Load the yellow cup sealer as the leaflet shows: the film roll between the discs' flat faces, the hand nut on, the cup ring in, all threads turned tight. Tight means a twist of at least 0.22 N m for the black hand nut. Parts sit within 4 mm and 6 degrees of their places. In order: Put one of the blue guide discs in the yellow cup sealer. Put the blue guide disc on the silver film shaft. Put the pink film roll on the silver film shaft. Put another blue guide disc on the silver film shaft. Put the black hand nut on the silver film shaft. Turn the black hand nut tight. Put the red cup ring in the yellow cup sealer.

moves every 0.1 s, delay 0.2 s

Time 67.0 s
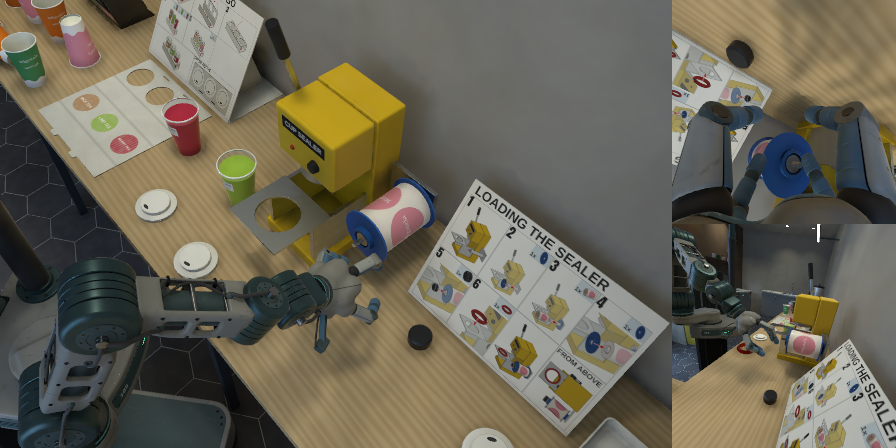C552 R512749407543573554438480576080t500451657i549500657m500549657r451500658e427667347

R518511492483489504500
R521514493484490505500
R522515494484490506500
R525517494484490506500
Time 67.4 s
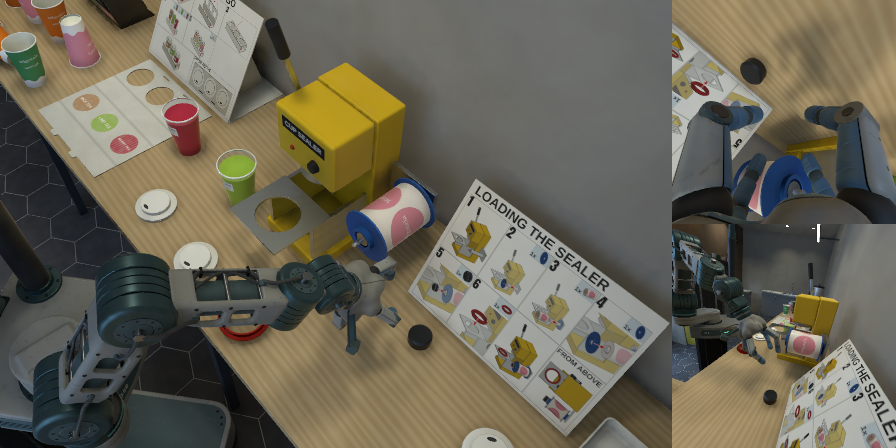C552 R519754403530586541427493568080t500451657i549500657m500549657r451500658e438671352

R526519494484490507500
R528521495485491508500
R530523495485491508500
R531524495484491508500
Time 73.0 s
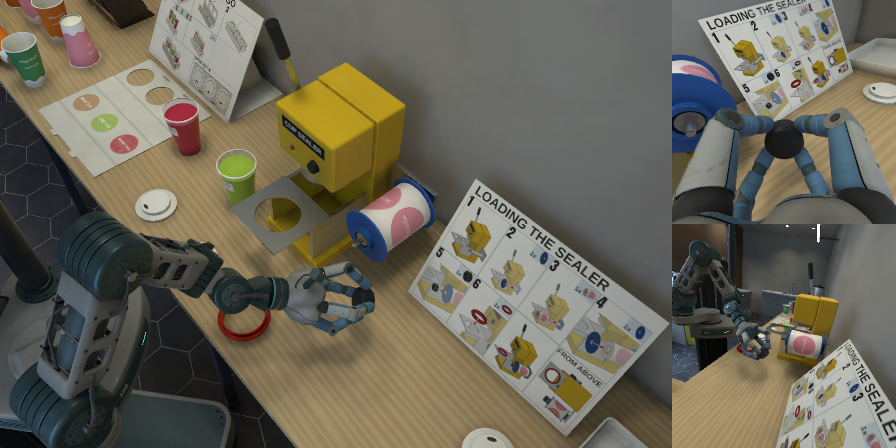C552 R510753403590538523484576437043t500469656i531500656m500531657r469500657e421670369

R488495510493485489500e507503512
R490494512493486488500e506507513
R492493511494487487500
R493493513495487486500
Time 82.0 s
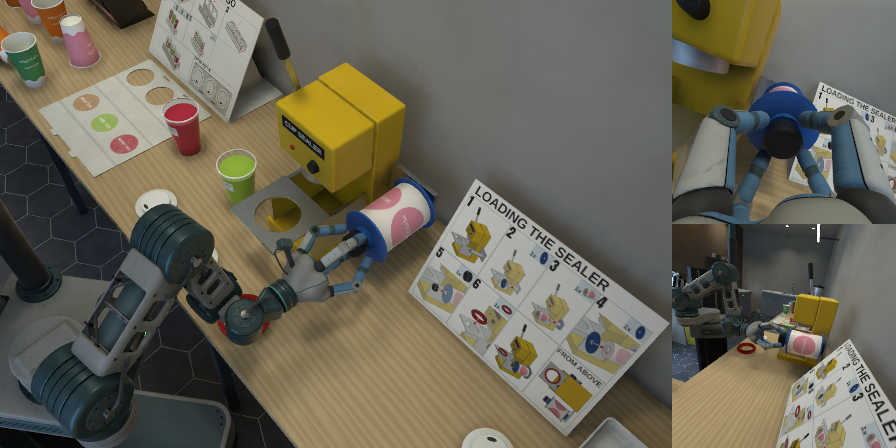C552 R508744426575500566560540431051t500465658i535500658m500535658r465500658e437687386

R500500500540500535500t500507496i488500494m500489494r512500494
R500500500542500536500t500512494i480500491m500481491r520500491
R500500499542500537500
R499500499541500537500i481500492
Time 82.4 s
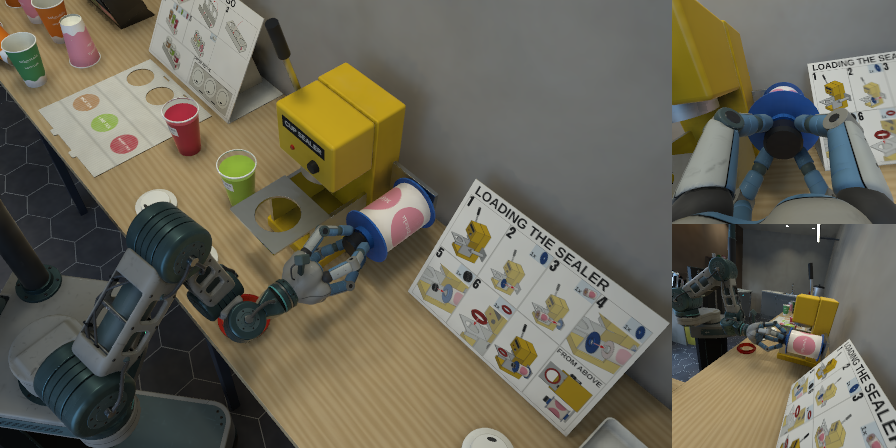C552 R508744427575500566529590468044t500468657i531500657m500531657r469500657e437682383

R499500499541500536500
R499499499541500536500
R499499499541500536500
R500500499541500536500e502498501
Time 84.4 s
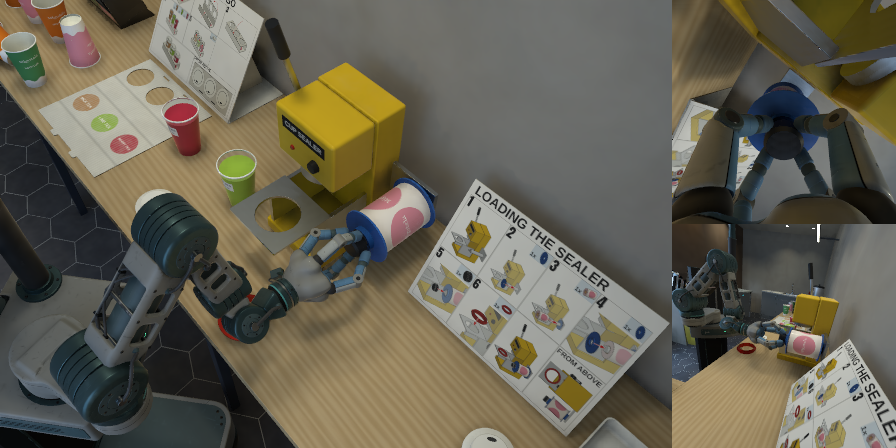C552 R508744427575500566511401488044t500468656i531500657m500530657r469500657e440677382

hold
Rt500508497i486499494m500487495r514499494
R499501498497500498500t500503499i495500498m500495498r505500498
R499501498494500496500t500499500i501500500m500501500r499500500
R500501498489500491500t500497500i503500500m500503500r497500500
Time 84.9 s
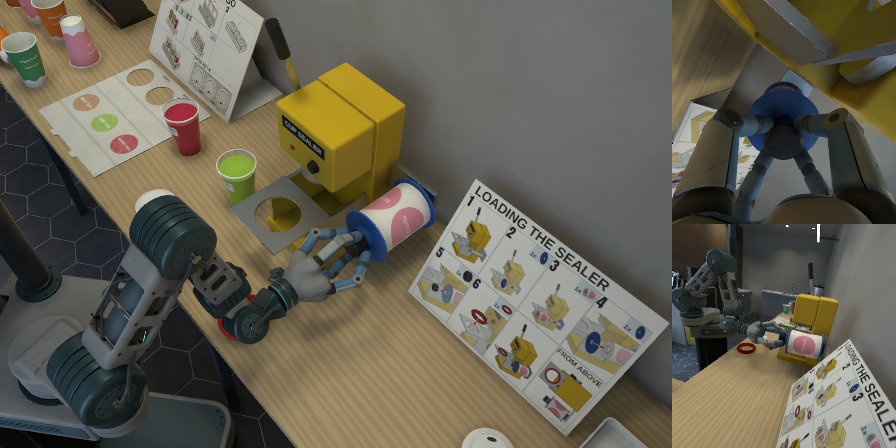C552 R508744427575500566510401489044t500468656i532500657m500531657r469500657e440678381

R500501499477500480500t500495500i505500500m500505500r495500500
R500500500466500470500t500494500i507500500m500508500r493500500
R499500500460500465500t500495501i507500500
R500500500459500464500i504500500
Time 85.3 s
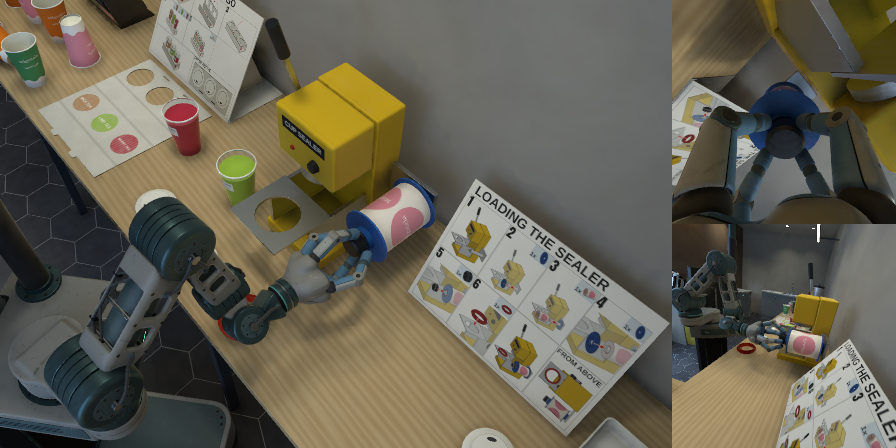C552 R508744426575500566483403519055t500463656i537500657m500536657r464500657e439679382

R500499500459500465500
R500500500460500465500
R500500501460500464500r499500500
R501500500460500464500e497506502
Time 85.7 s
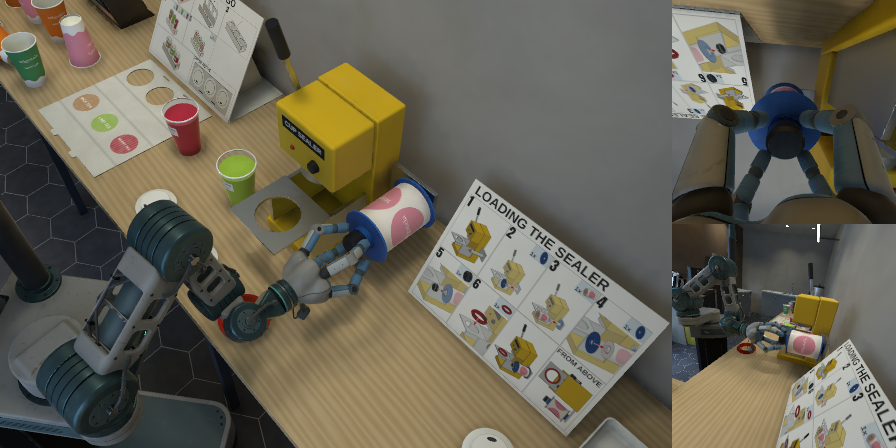C552 R508744426575501566442452566062t500460657i541500657m500541657r460500657e438683384

R501499500460500464500e498501500
R500499500460500464500e498501499
R500500500460500465500e499500500
R500500500460500465500e499498499
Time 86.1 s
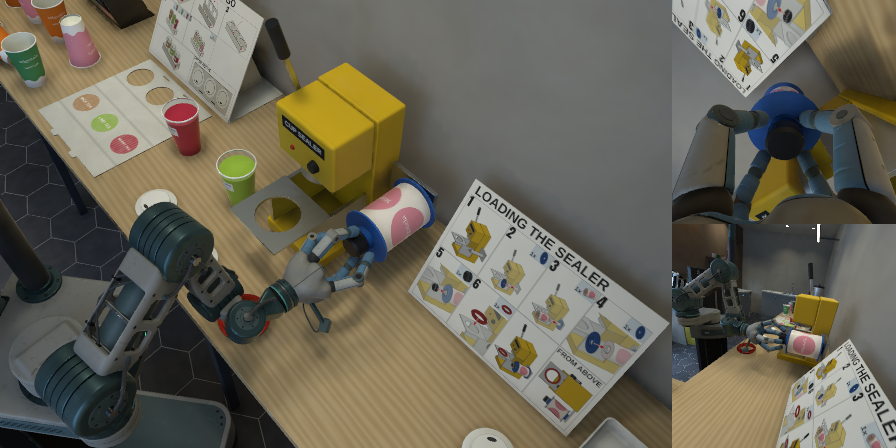C552 R508744426575500566437529572062t500460657i541500657m500541657r460500657e437685385

R500500500459500464500e498500500
R500500500459500464500e499501500
R500500500459500465500e500499501
R500500500459500465500e500498500
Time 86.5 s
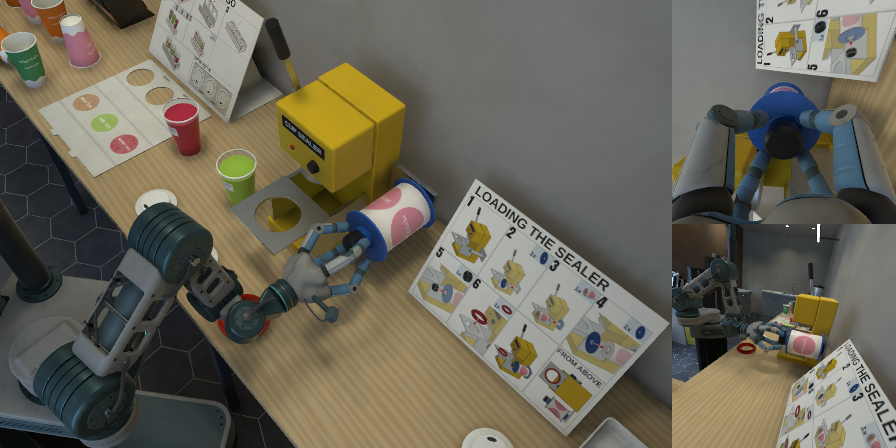C552 R508744426575500566470589535062t500460657i541500657m500541657r460500657e437685385

R500500500459500464500e499501500
R500500499459500464500e500501499
R500500500459500465500e502501501
R500500500459500465500e501503503
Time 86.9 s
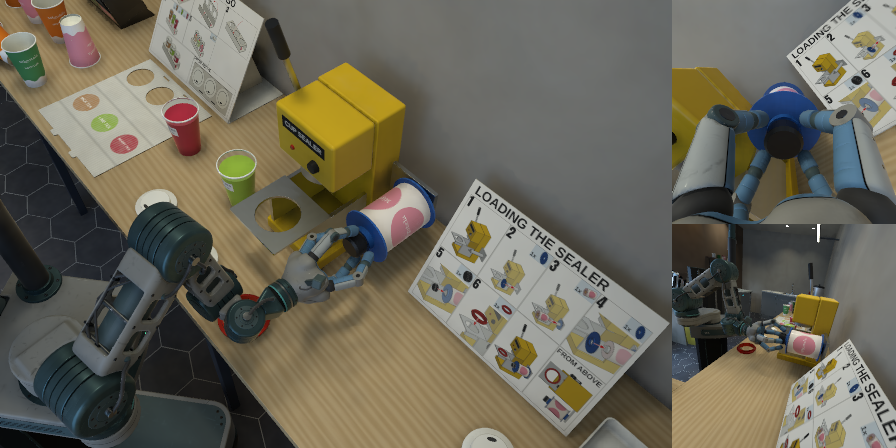C552 R508744426575500566521595476062t500460657i541500657m500541657r460500657e437685385

R500500500459500465500
R500499500462499467500e501505503
R500500501476499479500
R501500500492500492500
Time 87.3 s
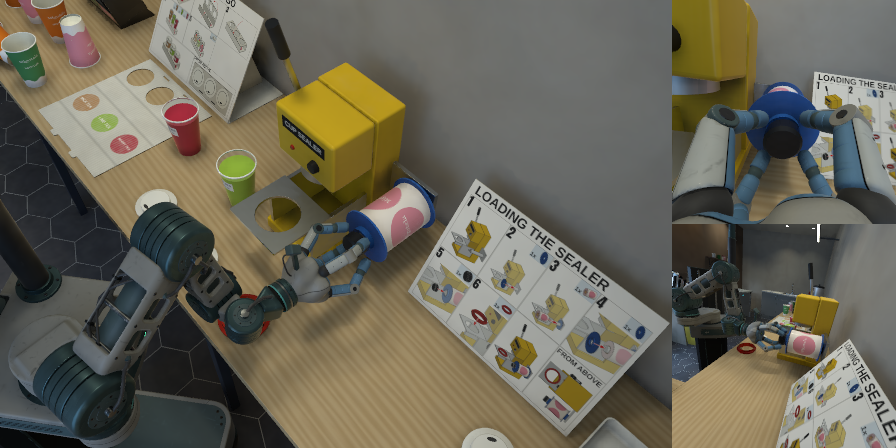C552 R508744426575501566558545432062t500460657i541500657m500541657r460500657e438687387

hold
hold
R500500500502500502500t500506500i495500500m500495500r505500500
R500500500506500505500t500512500i489500500m500489500r511500500
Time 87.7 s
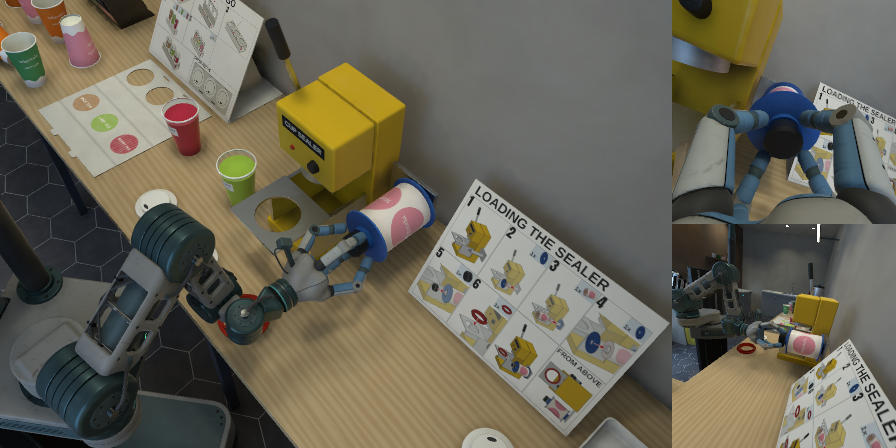C552 R508744426575500566561536430062t500460657i541500657m500541657r460500657e438687386

R500500499519500516500t500512500i489500500
R500500499533500529500t500505500i494500500m500491500r506500500
R500500499540500535500t500498499i501500500m500501500r501500500
R501500499542500537500t500507497i492500497m500493497r507500497
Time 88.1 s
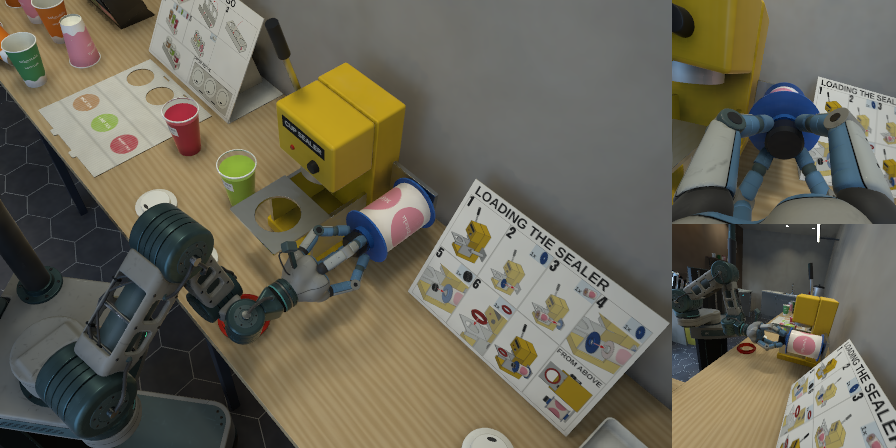C552 R508744427575500566550566443045t500469658i533500658m500533658r468500657e437685385

R500500499542500537500t500513495i484500494m500485494r515500494
R500500500541500537500t500517494i478500491m500479491r522500491
R500500499541500536500
R500500499541500536500i481500492
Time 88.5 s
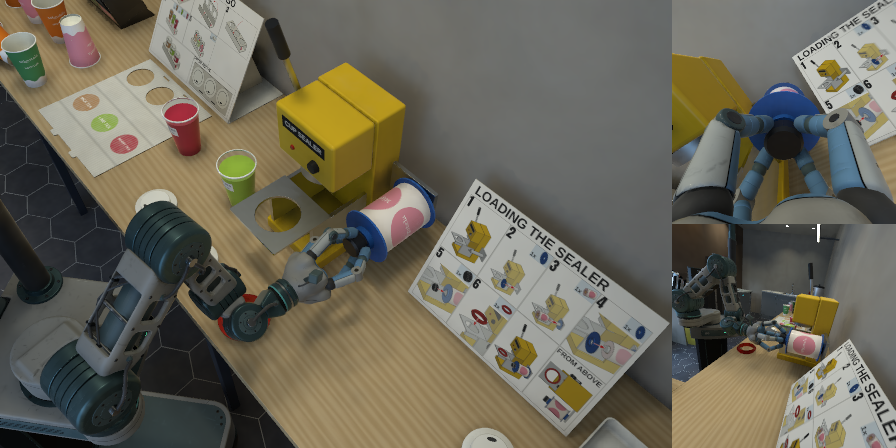C552 R508744427575500566503600497043t500469657i531500657m500531657r469500657e438680382

R499500499541500536500e503495500
R500500500541500537500e500499502
R500500499541500537500
R500500499541500536500e499500501
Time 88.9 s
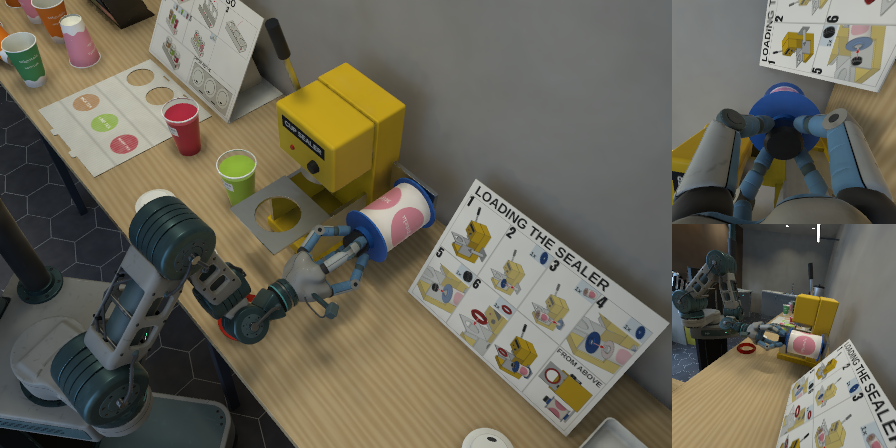C552 R508744427575500566454571553043t500470657i531500657m500531657r469500657e440678382

R500500499541500536500
R499500499542500536500e498502498
R500500499542501536500
R499500499541500536500e498501500
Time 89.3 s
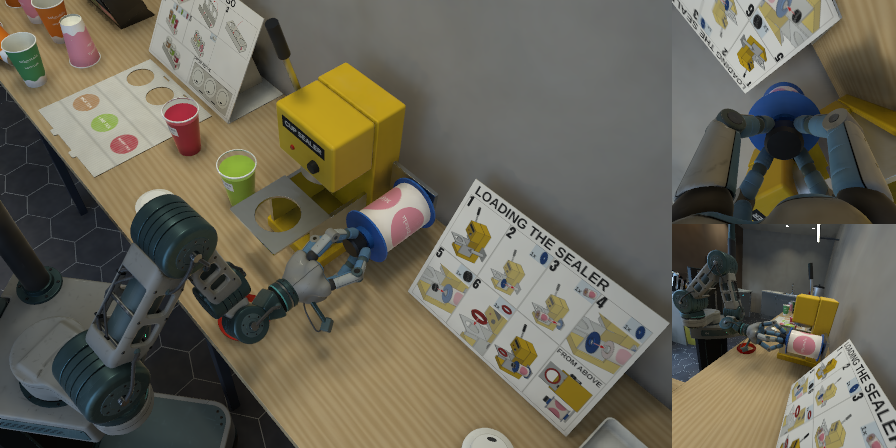C552 R508744427575500566434498575043t500470657i531500657m500531657r469500657e440678382

R500500499541500536500
R500500499541500536500e500500501
R500500499542500536500e499501499
R500500499542500536500e500502499
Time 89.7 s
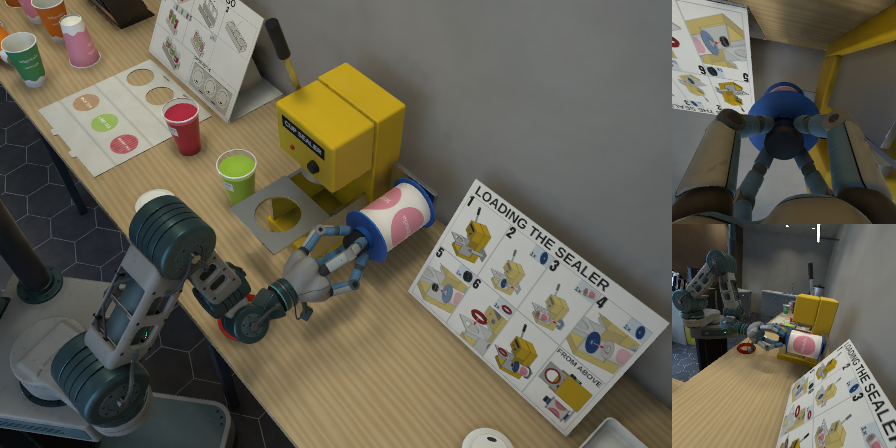C552 R508744427575500566455427551043t500470657i531500657m500531657r469500657e440678382

R500500499542500537500e500501501
R500500499539500534500
R500500499524500521500
R500500499509500508500
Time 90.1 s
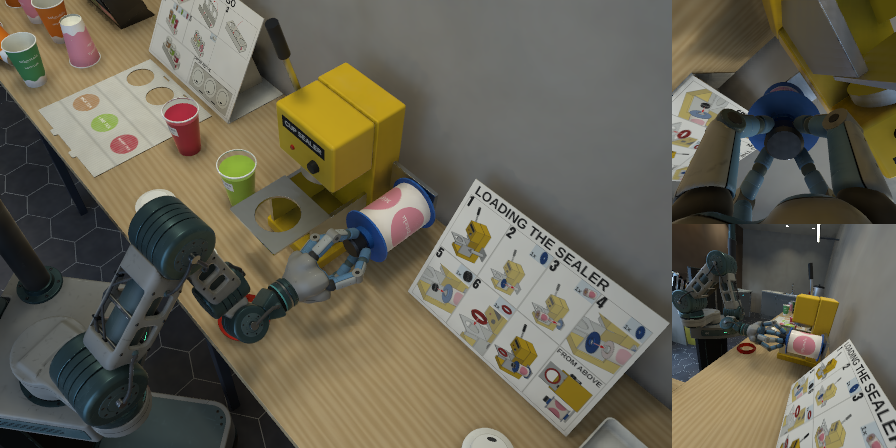C552 R508744427575500566503400496043t500470657i531500657m500531657r469500657e440678382

hold
hold
R500500499499500499500t500511496i485499494m500485494r516499493
R500500499498500498500t500504499i495500498m500495498r505500498e496504498
R500500499495500496500t500499500i501500500m500501500r499500500e495505498
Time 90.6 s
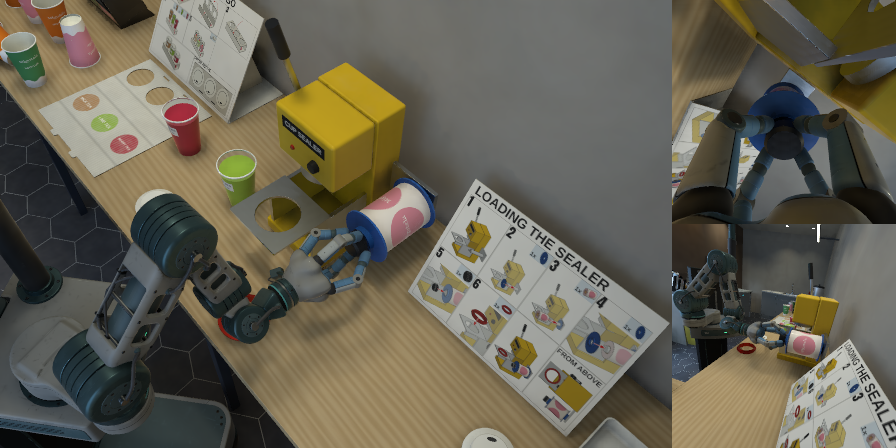C552 R508744427575500566511401488043t500470657i531500657m500531657r469500657e440678382

R500500499490500491500t500497500i503500500m500503500r497500500
R500500499478500481500t500495500i505500500m500505500r495500500
R500500499466500470500t500491500i508500500m500509500r492500500
R500500501460500465500t500493500i508500500m500507500
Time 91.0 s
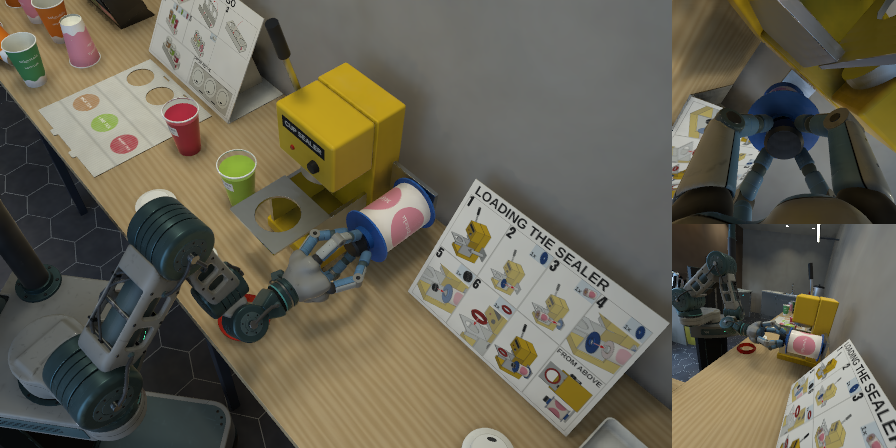C552 R508744427575500566500400500048t500467657i534500657m500534657r467500657e439680382

R500500501459500464500i504500500m500503500r496500500
R500499500460500464500
R500500500460500465500e498508503
R500500500460501465500e498503501
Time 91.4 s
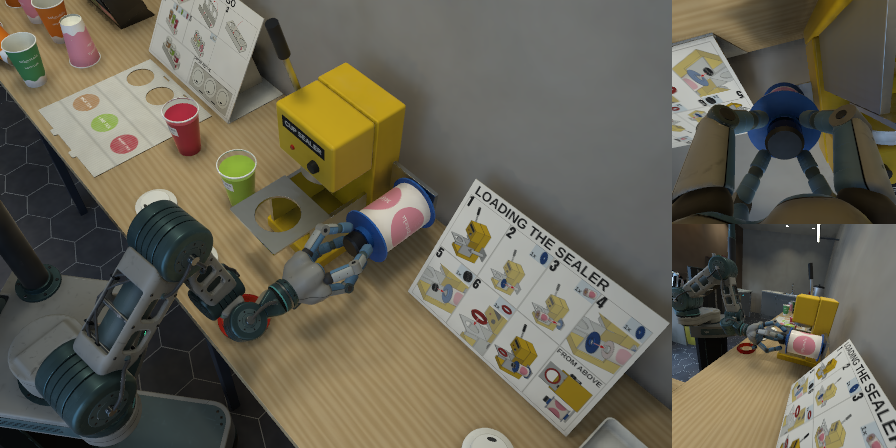C552 R508744427575501566454428552062t500459657i541500657m500540657r460500657e438684385

R501499501460500464500e498500499
R500498500460500464500e500501499
R500500499459500465500e501501501
R500501500459500465500e501499500
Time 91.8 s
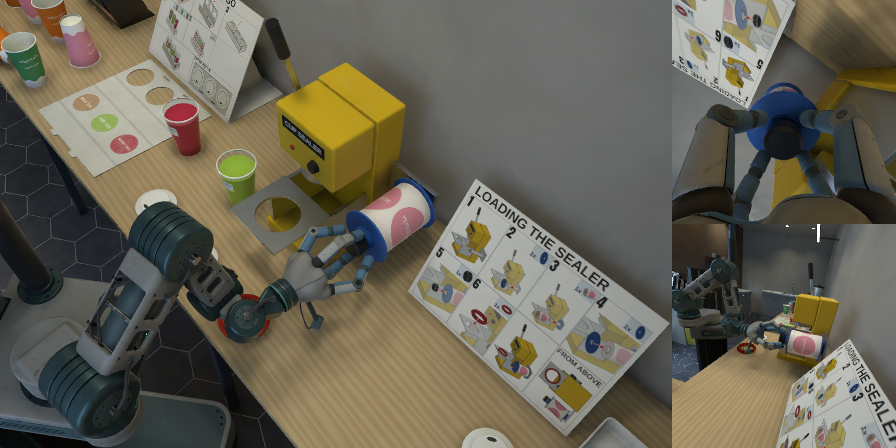C552 R508744427575500566434499575062t500459657i541500657m500540657r460500657e437685385

R501500501459500464500e500499499
R500499499460500464500e499501499
R499500500459500465500e499500500
R500500500459500465500e500499501
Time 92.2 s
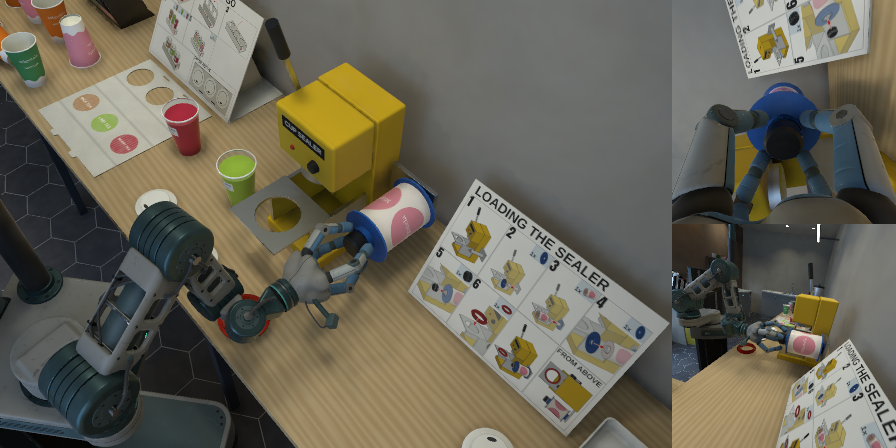C552 R508744427575500566454571553062t500459657i541500657m500540657r460500657e437685385

R501500500459500464500e499500500
R500500500459500464500e500501499
R499500500459500465500e500501501
R500500500459500465500e502501501
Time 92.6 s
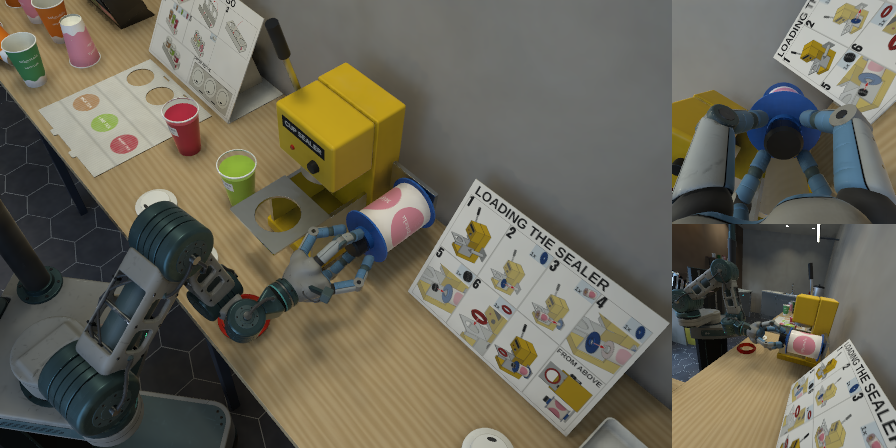C552 R508744427575500566501600498062t500459657i541500657m500540657r460500657e437685385

R500500500459499464500e502504502
R500500500459499464500e501504502
R500500500462500467500
R500500500476500479500
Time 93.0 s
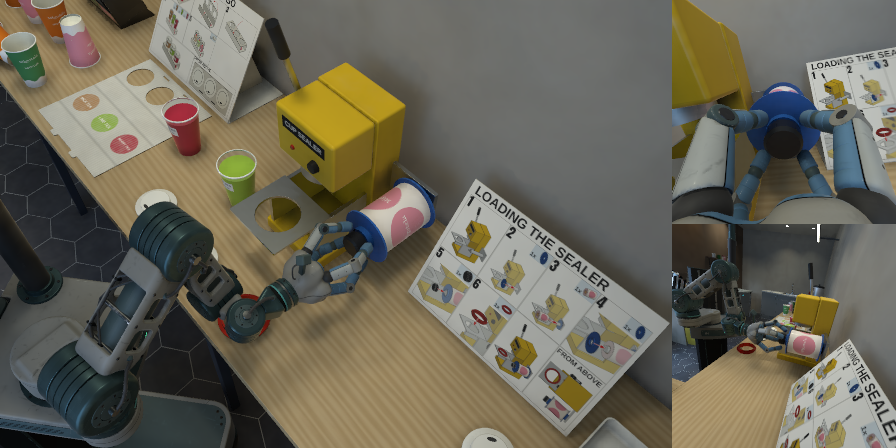C552 R508744427575500566548568445062t500459657i541500657m500540657r460500657e438686386

hold
hold
hold
R500500500502500502500t500512500i489500500m500489500r511500500
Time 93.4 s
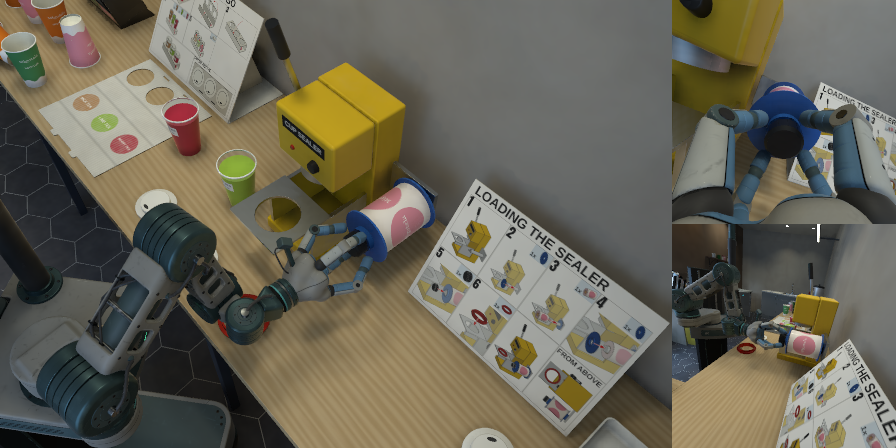C552 R508744427575500566562535429062t500459657i541500657m500540657r460500657e438688387

R500500500506500505500
R500500500519500516500t500511500i488500500m500489500r511500500
R500500499533500529500t500501499i497500499m500497499r503500499
R501500499540500535500t500506496i490500495m500490495r509500495
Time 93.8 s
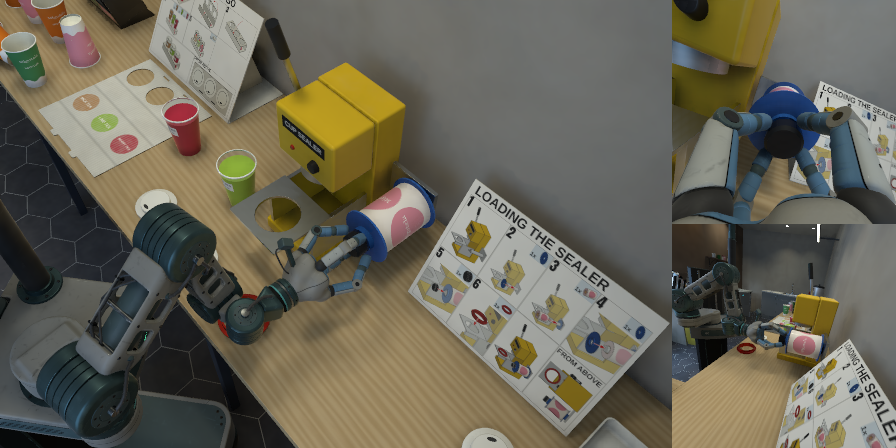C552 R508744427575500566559544433046t500468658i533500658m500533657r468500657e437687386

R501500500541500537500t500512494i482500492m500482492r518500492
R500500499541500537500i482500492m500482492r519500492
R499500499541500536500
R499500499541501536500
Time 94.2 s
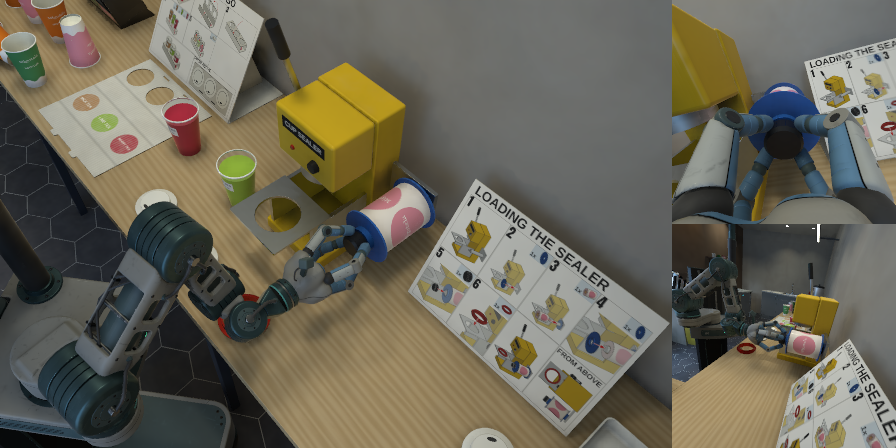C552 R508744427575500566522594475044t500469656i531500657m500531656r469500657e438682383

R499500499541500537500
R500500499541500536500e505494501
R500500499541500536500e501499500
R499500498541500536500
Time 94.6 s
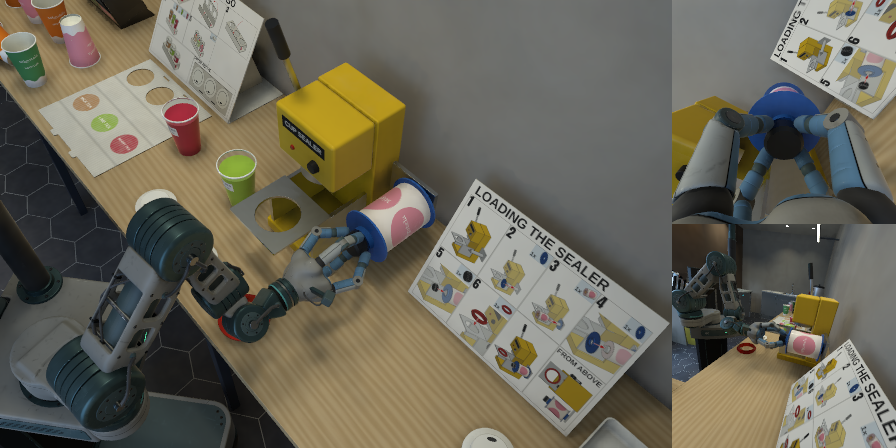C552 R508744427575500566470589534043t500469656i531500656m500531656r469500656e440678382

R500500499541500536500e500499501
R500500499541501536500e496500497
R499500499541501537500e498500499
R500500498542500537500e499500501
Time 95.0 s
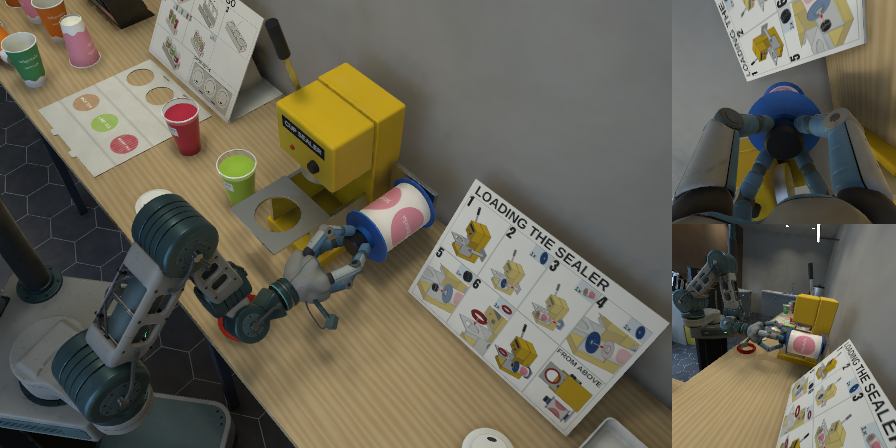C552 R508744427575500566437529572043t500469656i531500656m500531656r469500657e440678382

R500500499542500536500
R500500498541500536500e501501500
R500500499541500536500
R499500499541500536500e500500501
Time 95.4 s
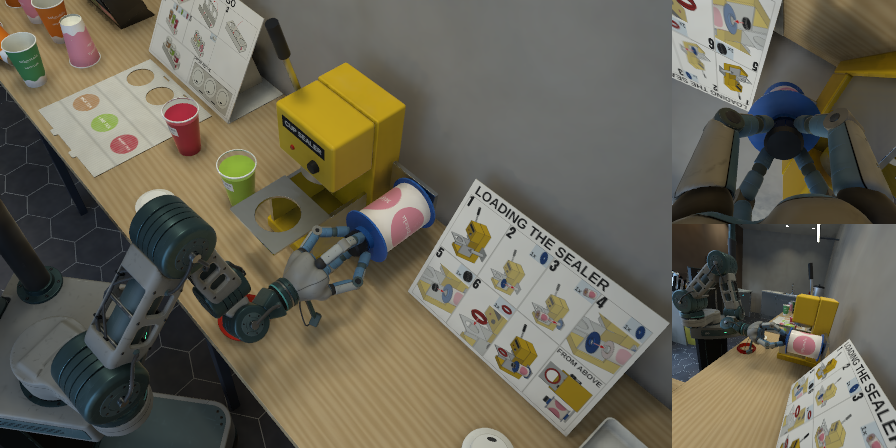C552 R508744427575500566443450565043t500469656i531500656m500531656r469500656e440678382

R499500499542500536500e499501499
R499500499542500537500e499499501
R499500499539500534500e500500499
R499500499524500521500
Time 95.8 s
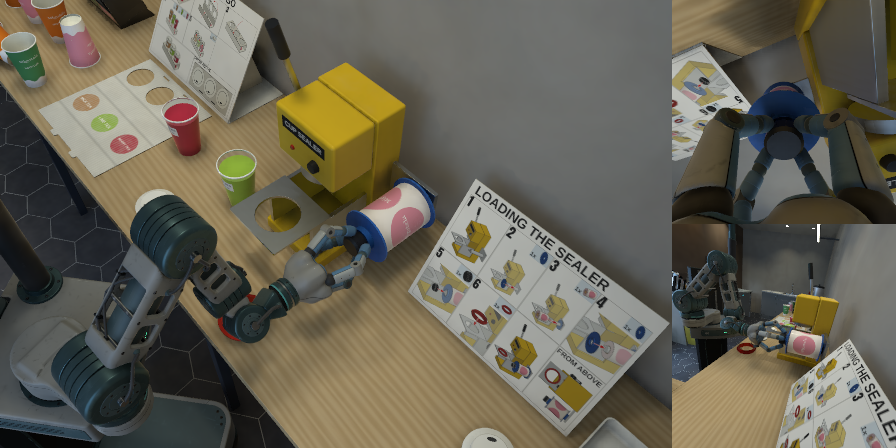C552 R508744427575500566485403517043t500469656i531500656m500531656r469500656e440678382

R499500499509500508500
hold
hold
R499500499498500499500t500508497i487499495m500487495r513499495
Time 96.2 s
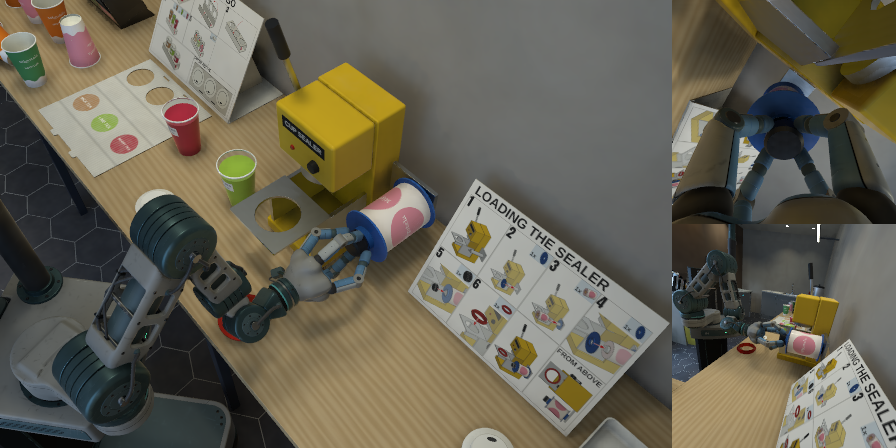C552 R508744427575500566511401488043t500469656i531500656m500531656r469500657e440678382

R499500499497500498500t500503499i496500498m500495498r505500498
R499500499495500495500t500499500i501500500m500501500r499500500
R499500499490500491500t500497500i503500500m500503500r497500500
R500500499477500481500t500495500i505500500m500505500r495500500
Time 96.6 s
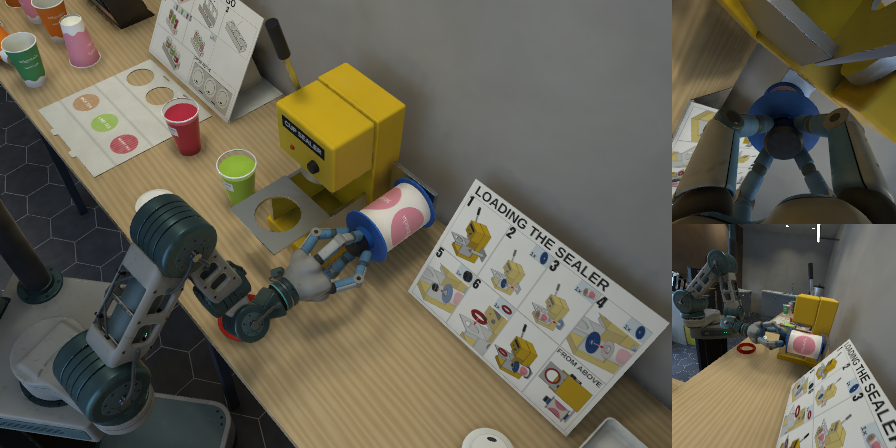C552 R508744427575500566509401490045t500468657i532500656m500532656r468500657e440678382

R500500500465500470500t500493500i507500500m500507500r493500500
R500500500460500465500i506500501m500506501e494514503
R500499499459500464500t500497501i504500501r496500501
R500500501459500465500
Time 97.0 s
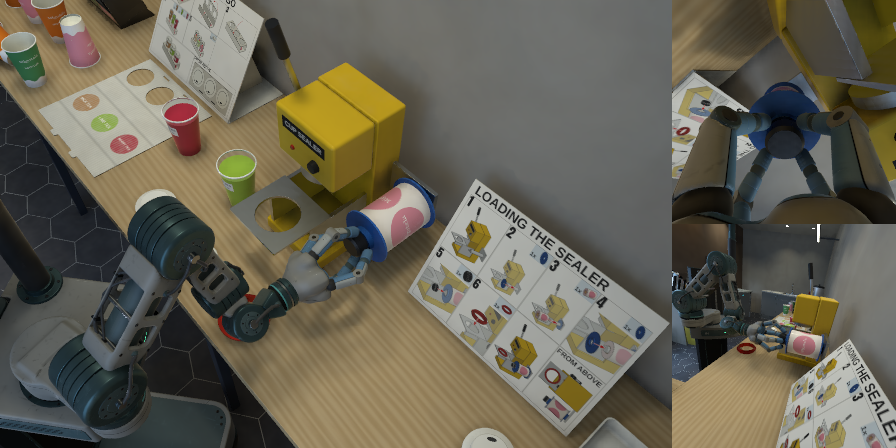C552 R508744427575500566477407527057t500461657i538500657m500538657r463500657e438681383

R500500501460500465500
R500499500460500464500e499506503
R501499500460500464500e499501499
R501500500460500464500e500500498
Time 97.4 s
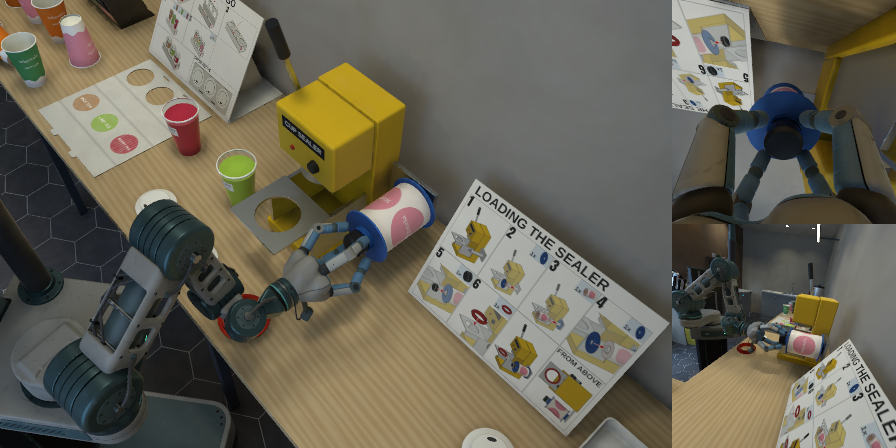C552 R508744427575501566440461569061t500460658i541500658m500540657r460500658e438685385

R500501500459500465500e500501500
R500500500459500465500e500499501
R500500500459500465500e500499499
R500499500460500464500e499501500
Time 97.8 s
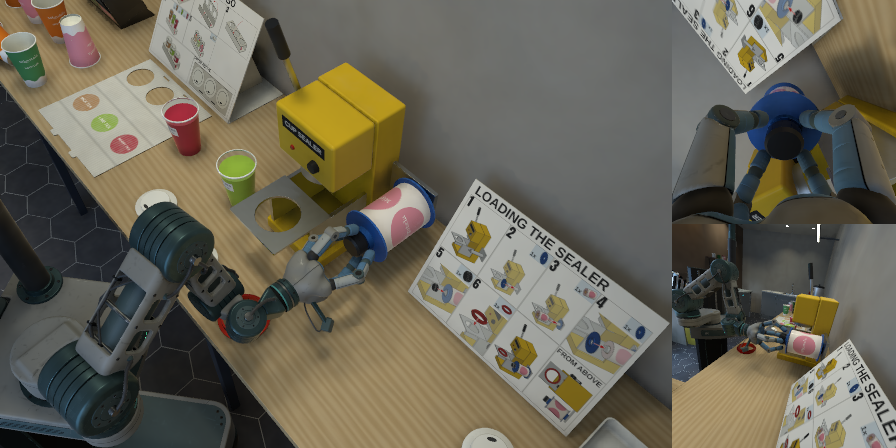C552 R508744427575501566439538569061t500460658i541500658m500540657r460500658e438685385

R500500500459500464500e499502500
R500500500459500464500e500500499
R500500500459500465500e500498499
R500500499459500465500e501500500
